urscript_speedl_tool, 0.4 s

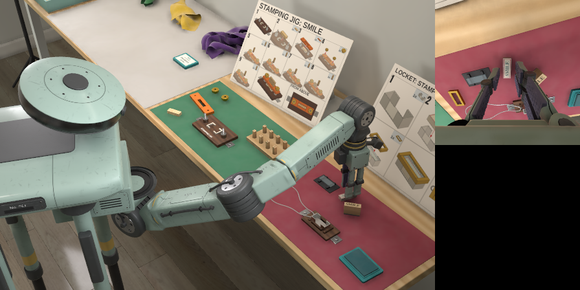R 294 1154 1256, 0 100 0, 33 0 -94, 30. Base. Camera 1199, -4 62 78, 100 6 0

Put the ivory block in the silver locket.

speedl(in_tool([0.000, -0.001, 0.010, 0.00, 0.00, 0.00]), a=5)
rq_move(191)
set_base([0.000, 0.000, 0.000])
